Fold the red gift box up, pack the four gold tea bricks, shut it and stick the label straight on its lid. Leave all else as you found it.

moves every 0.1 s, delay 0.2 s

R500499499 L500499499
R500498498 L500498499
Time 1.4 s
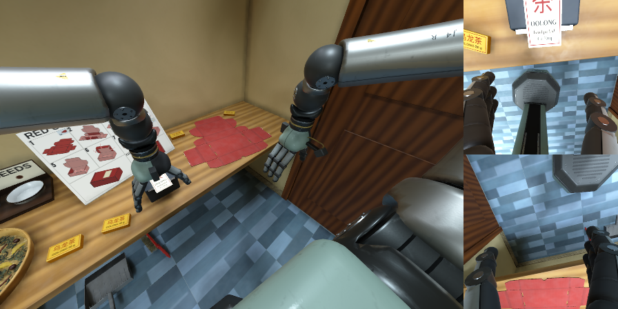C541 R546593345500600499415500447126t500425645i523574647m500574647r477574647e605500302 L448600324500600501585500553126t500576645i523426647m500426647r477426647e406509263

R500494498e499495501 L500494498e500495501
R500488498e499488502 L500489498e500490501
R499483499e499483502 L499483499e500484501
R499479499e498480502 L499479499e501481501
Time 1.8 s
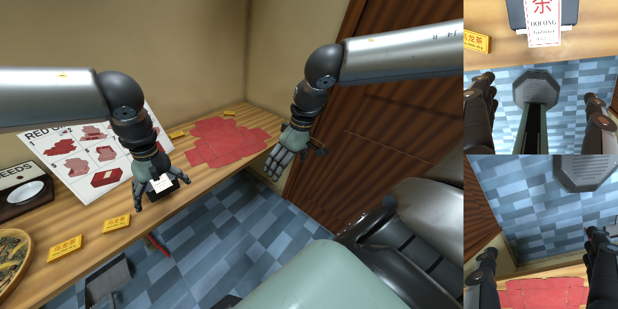C541 R546593345500600499415499447126t500425645i523574647m500574647r477574647e605500302 L448600323500600501585500553126t500576645i523426647m500426647r477426647e407508263

R500475499e498478500 L500475498e501478500
R500473498e499477499 L500473498e502477500
R500475498e499478500 L500476499e501478500
R500478499e499479502 L500479499e501480501
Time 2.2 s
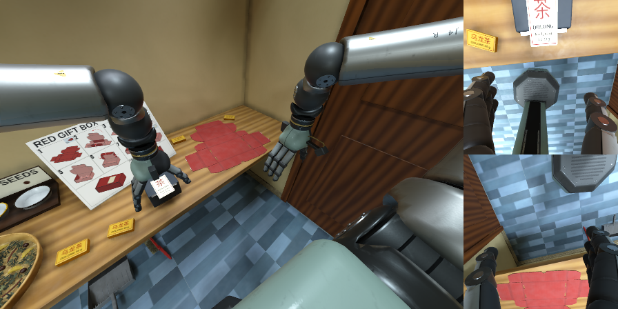C541 R546592345500600499415499447126t500425645i523574647m500574647r477574647e605501302 L448599323500600501585500553126t500576645i523426647m500426647r477426647e407509262

R500479499e499479502 L499479499e501480501
R499479499e499479502 L499478499e501480501
R499478498e499478501 L500478498e501480501
R500478498e499479501 L500479498e500480501
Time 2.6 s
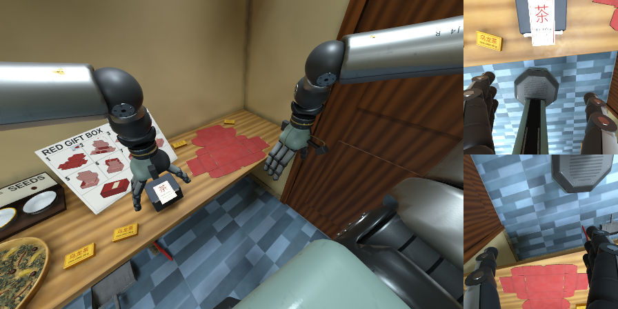C541 R546592345500600499415499447126t500425645i523574647m500574647r477574647e605500301 L448598324500600501585500553126t500576645i523426647m500426647r477426647e407508262

R500478498e499480501 L500479498e501481501
R500479499e499480502 L500479499e501481501
R500479499e499479502 L500479499e501480501
R500480498e499479502 L499480499e500480501
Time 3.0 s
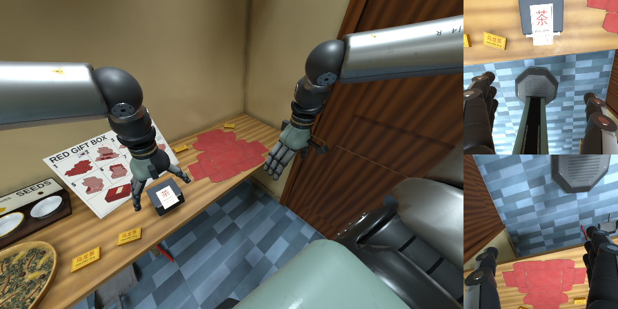C541 R546591345500600499415499447126t500425645i523574647m500574647r477574647e605500301 L448598323500600501585500553126t500576645i523426647m500426647r477426647e407508262

R499478498e499479502 L499479498e501480501
R499478498e499479502 L500478498e501480501
R500480498e499479502 L500479498e501481501
R500480498e499479502 L500480499e501481501
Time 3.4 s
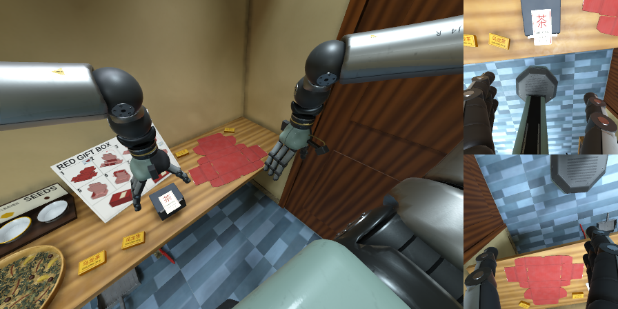C541 R546591345500600499415499447126t500425645i523574647m500574647r477574647e605501301 L448598323500600501585500553126t500576645i523426647m500426647r477426647e407509262

R500478499e499479502 L499479499e501480501
R500477499e499478502 L499478498e501479501
R500478498e499478502 L500479498e500480501
R499482498e499480503 L500482498e500482502
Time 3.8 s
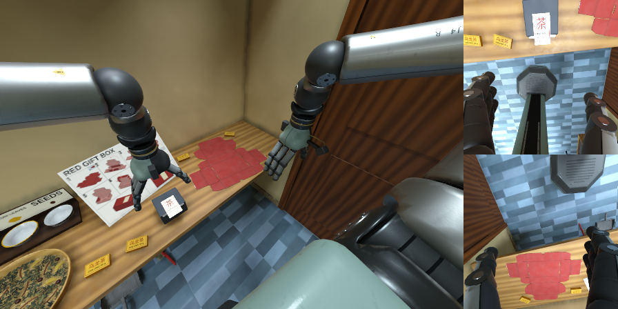C541 R546592345500600499415499447126t500425645i523574647m500574647r477574647e605500301 L448599323500600501585500553126t500576645i523426647m500426647r477426647e407508262

R499487498e499484504 L500487498e500485502
R500492499e499491503 L499493498e501492502
L500497499
L500498499
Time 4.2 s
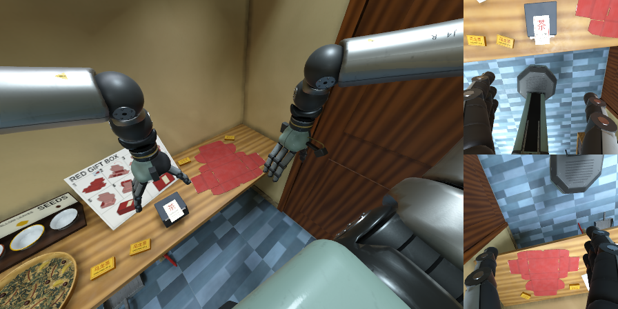C541 R546594345500600499415499447126t500425645i523574647m500574647r477574647e605501302 L448600323500600501585500553126t500576645i523426647m500426647r477426647e406509263

hold
hold
hold
hold
R500500499
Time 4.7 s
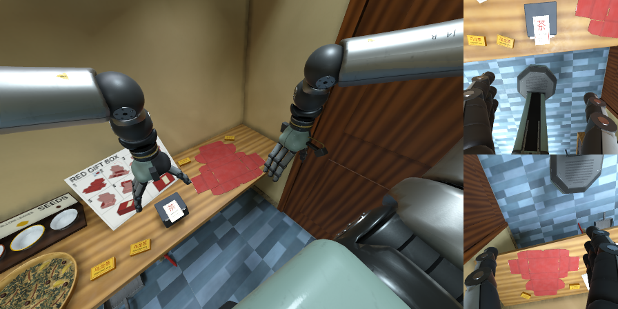C541 R546593345500600499415499447126t500425645i523574647m500574647r477574647e605500302 L448600323500600501585500553126t500576645i523426647m500426647r477426647e407508263

R501501500500498502500
R503503501500497504500
R505505503500495505500
R505508504501494506500
R504511506501492507500e516522502
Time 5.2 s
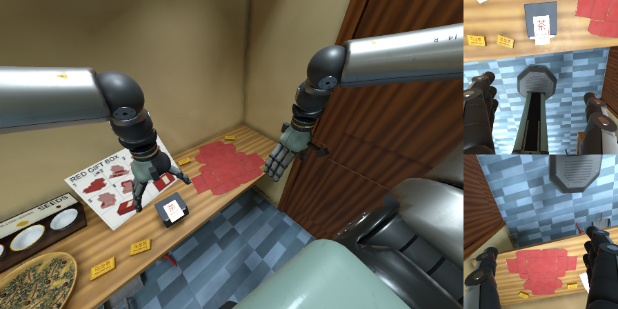C541 R547594345497600499416497445126t500425645i523574647m500574647r477574647e607503301 L448600323500600501585500553126t500576645i523426647m500426647r477426647e407508263

R503514506501490508500e517528504
R502517506501488509500e517532504
R499521505501486510500e516536505
R495525505502484510500e514541508
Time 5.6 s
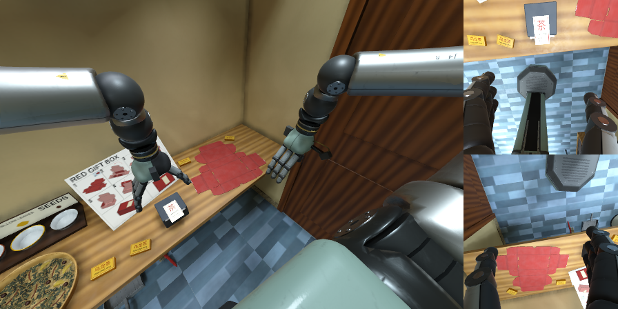C541 R548601349485599498426487434126t500425645i523574647m500574647r477574647e616516302 L448600324500600501585500553126t500576645i523426647m500426647r477426647e407509263

R490529504503482510500e511545511
R483532502504479511500e506547514 L499499498
R476534501505475511500e501549518
R469536499506472511500e495552522
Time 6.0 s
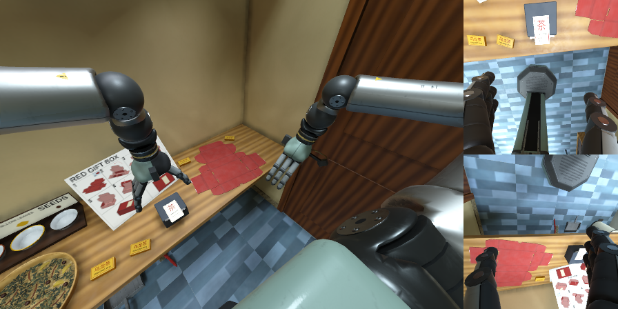C541 R546611351472596496444480419126t500425645i523574647m500574647r477574647e621529304 L448600323500600501585500553126t500576645i523426647m500426647r477426647e406508263

R462536496507470510500e488550525
R456534494508468509500e482547529
R452532492509467508500e475542530
R448530490512463508500e468535533
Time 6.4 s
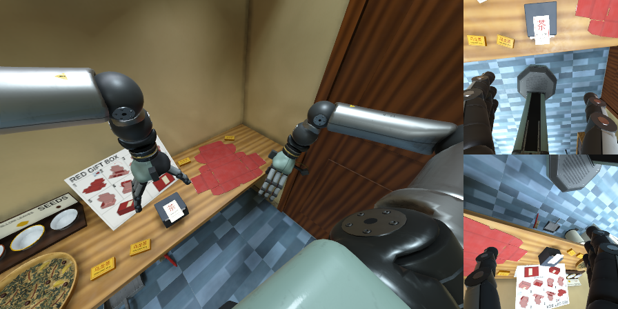C541 R532626351459590488485481403126t500425645i523574647m500574647r477574647e619551313 L448600323500600501585500553126t500576645i523426647m500426647r477426647e406508262

R448527488513462507500e462529534
R449524486514461505500e458520534
R453521487515460504500e454513533
R457518489516460502500e453507530
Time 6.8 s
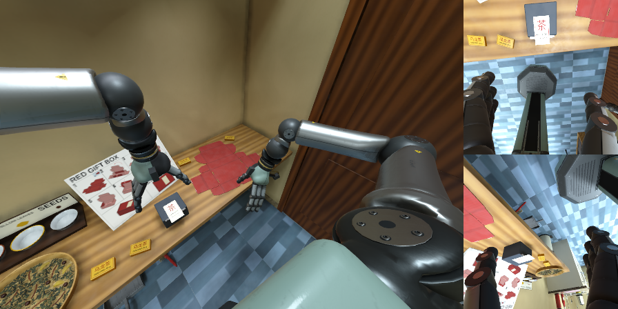C541 R511640347457588479539497408126t500425645i523574647m500574647r477574647e606566326 L448600323500600501585500553126t500576645i523426647m500426647r477426647e406508262

R462516490516461501500e451500528
R468513493517462500500e453493524
R474510497517463498500e453488521
R479508501517464497500e454485518
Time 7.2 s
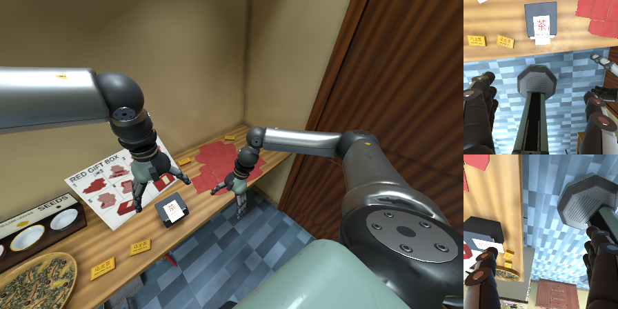C541 R492649342467591476584517448126t500425645i523574647m500574647r477574647e585569339 L448600323500600501585500553126t500576645i523426647m500426647r477426647e407508262

R483506505516467496500e458483514
R488503508515471495500e460482511
R491501510514474494500e464481508
R493499511512476494500e469481505
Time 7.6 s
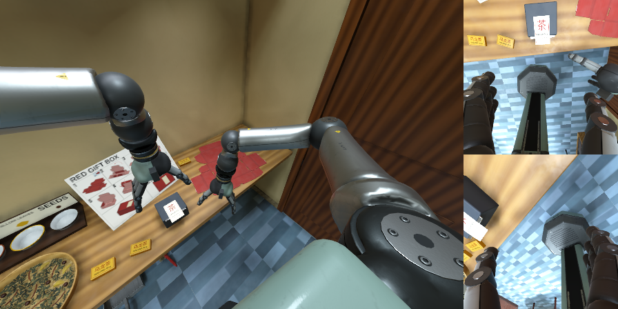C541 R483654344483598487598518509126t500425645i523574647m500574647r477574647e563561348 L448600323500600501585500553126t500576645i523426647m500426647r477426647e407508262

R495498511510480495500e475483503
R497498511509484495500e478486502
R499498508507489496500e484490501
R499497505505492497500
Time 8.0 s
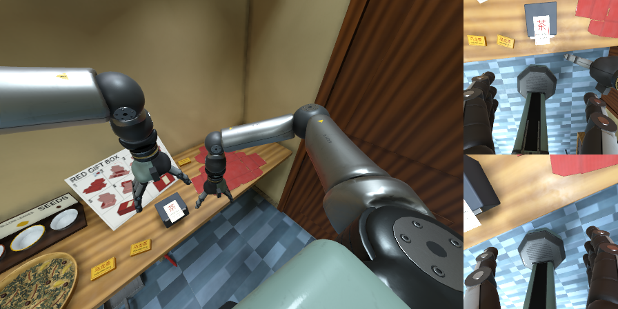C541 R480654349492600499591508541126t500425645i523574647m500574647r477574647e554555349 L448600323500600501585500553126t500576645i523426647m500426647r477426647e407508262

R500498502
R499499500501499500500
hold
hold
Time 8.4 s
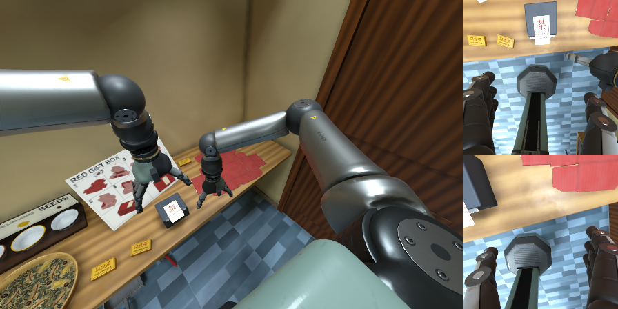C541 R480654352496600506585500552126t500425645i523574647m500574647r477574647e550552349 L448601323500600501585500553126t500576645i523426647m500426647r477426647e407509263

hold
hold
R500498498
R500498497
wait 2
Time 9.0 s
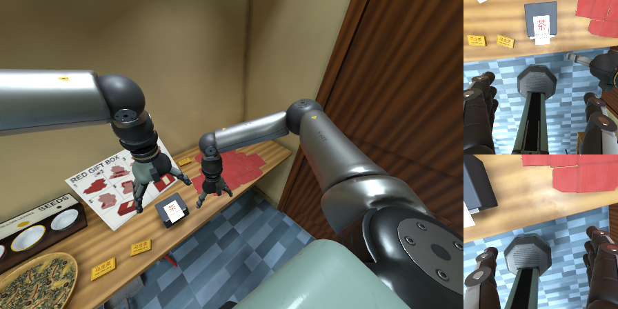C541 R480654352496600506585500553126t500425645i523574647m500574647r477574647e550552349 L448601323500600501585500553126t500576645i523426647m500426647r477426647e407509263

hold
B501497501
B502491502
R500499499 B505482504
B507473507
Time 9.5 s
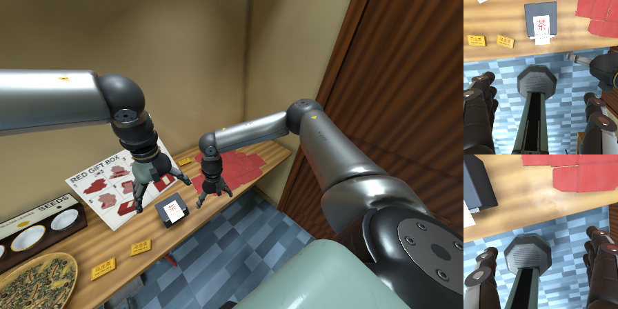C541 R480654352496600506585500552126t500425645i523574647m500574647r477574647e551552351 L448601323500600501585500553126t500576645i523426647m500426647r477426647e408509264

B510465509
B512458510
B514452512
B515446514
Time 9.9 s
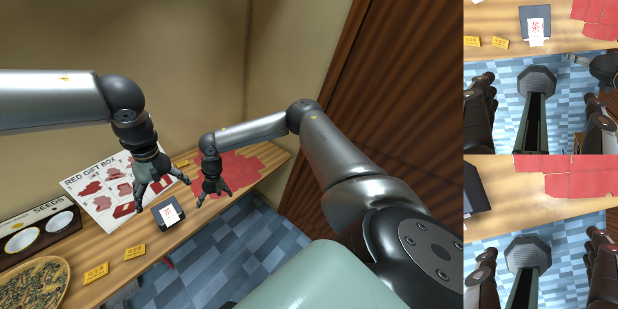C541 R480654352496600506585500552126t500425645i523574647m500574647r477574647e550552350 L448601324500600501585500553126t500576645i523426647m500426647r477426647e408509264

B516442515
B517438515
B517437516
B518436516
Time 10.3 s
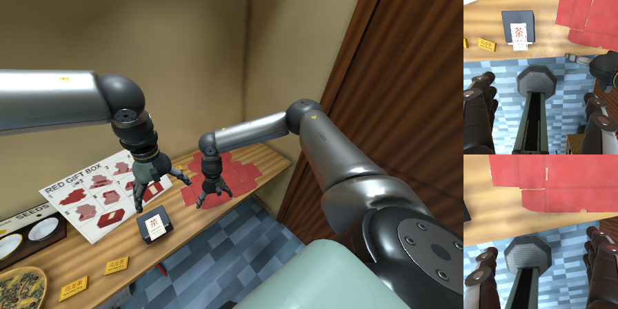C541 R480654352496600506585500552126t500425645i523574647m500574647r477574647e552552353 L448601323500600501585500553126t500576645i523426647m500426647r477426647e409509265

B518435516
R500499499 B518437516
B517440515
B516444514
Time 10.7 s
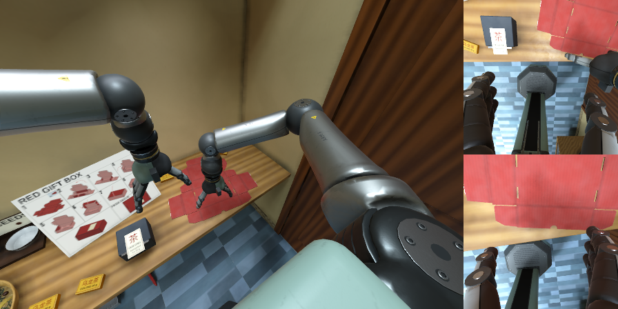C541 R480654352496600506585500552126t500425645i523574647m500574647r477574647e551552352 L448601323500600501585500553126t500576645i523426647m500426647r477426647e409509265

B514448513
B513453512
B511461510
B509467508
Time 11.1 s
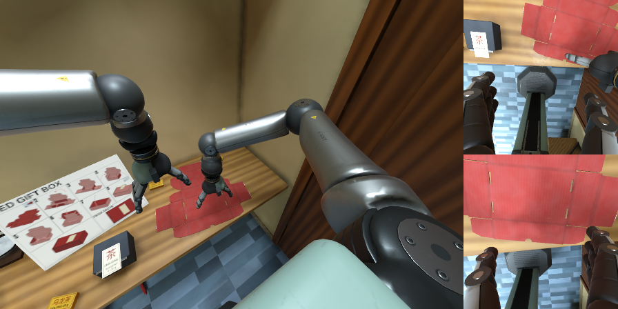C541 R480654351496600506585501553126t500425645i523574647m500574647r477574647e549552349 L448601323500600501585500553126t500576645i523426647m500426647r477426647e406509262

B506475507
B504484504
B502492502
hold
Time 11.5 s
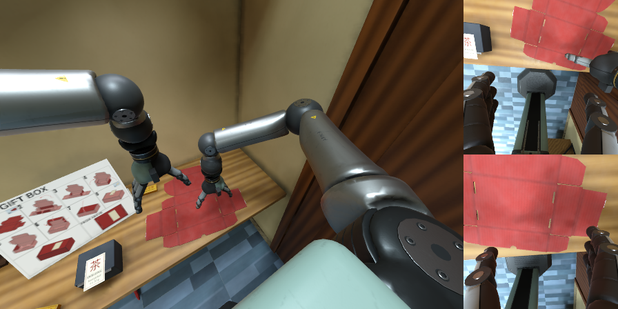C541 R479654351496600506585501553126t500425645i523574647m500574647r477574647e549552349 L448601323499600500585500553126t500576645i523426647m500426647r477426647e406509262

hold
hold
hold
hold
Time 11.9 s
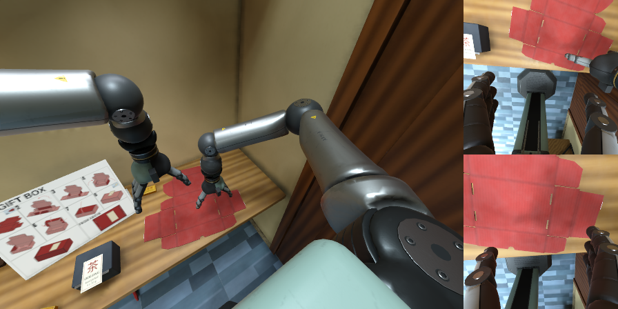C541 R480654351496600506585500553126t500425645i523574647m500574647r477574647e550552349 L448601323500600501585500553126t500576645i523426647m500426647r477426647e406509262

hold
hold
hold
R492505502500502500500 L497508488502495500500
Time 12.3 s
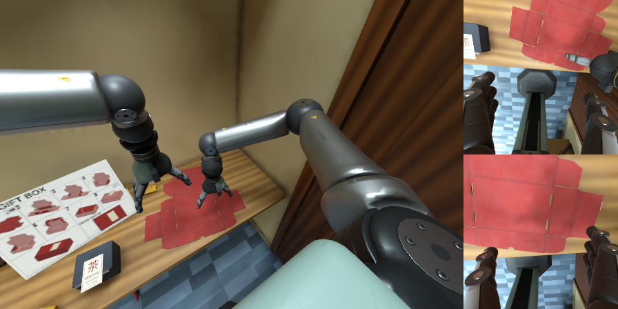C541 R480654352496600506585501552126t500425645i523574647m500574647r477574647e550552349 L448601323500600500585500553126t500576645i523426647m500426647r477426647e407509262

R483513506499504499500 L496519477503489500500
R472521510498507498500 L494532466505483499500
R465527514497509498500 L493541459507479499500
R464529515497510499500 L494544457507477499500
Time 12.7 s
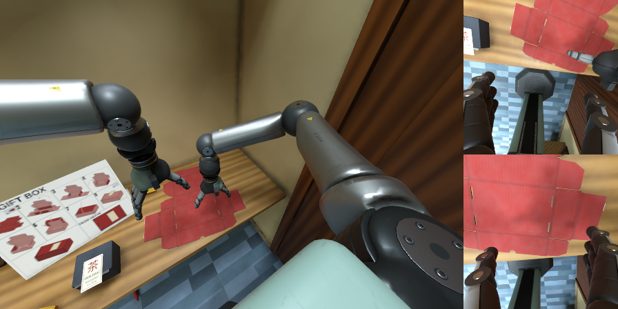C541 R476657353497600505587500550126t500425645i523574647m500574647r477574647e545554349 L447605319499600503581499559126t500576645i523426647m500426647r477426647e402511261

R466529514498509499500 L496545456507475500500
R476528511499506499500 L499546458507475500500e485527500
R485529507500504500500 L500546459507476499500e491530504
R494527503 L501545463507476499500e498531510
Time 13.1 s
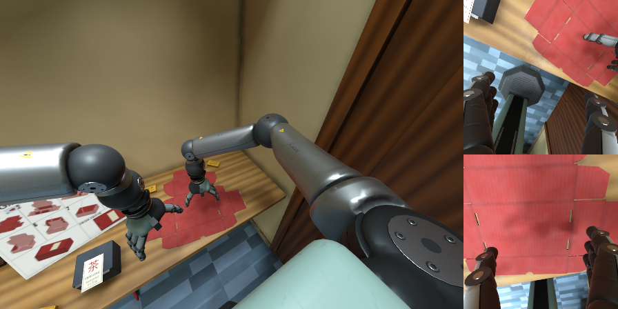C541 R462669360500600501593500538126t500425645i523574647m500574647r477574647e527563346 L446624302498599513556491582126t500576645i523426647m500426647r477426647e390522257

R499523500 L501546465507476500500e503536516
R501513500 L501546467507475500500e509542520
L502545469507476499500e514545521
L502546471507476499500e519546522
